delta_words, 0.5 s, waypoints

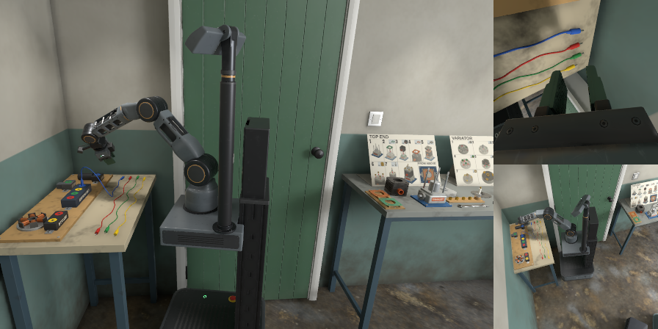R -648 487 1446, 13 80 58, -31 -52 79, 30. Base. Camera 631, 1 32 95, 100 -5 0

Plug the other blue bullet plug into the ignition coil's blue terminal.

R right 16 down 34 away 55 tipaway 7 ccw 24 tipright 24 B500500500
